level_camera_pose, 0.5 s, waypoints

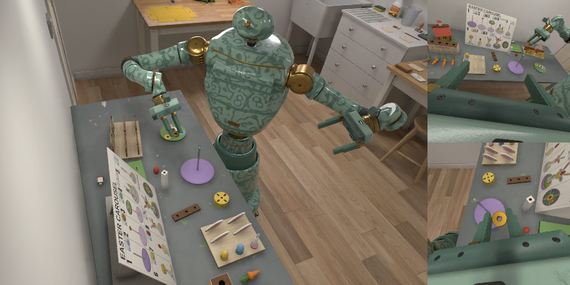R -74 809 925, 46 73 -51, -75 0 -67, 29. L 450 655 775, -91 39 -16, -19 -5 98, 110. Base. Camera 1023, 6 68 73, 100 -10 0
R482702481546573449425500433029 L613664444409539484481495598110 B500500500

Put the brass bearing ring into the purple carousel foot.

R499703481549573451429500430019
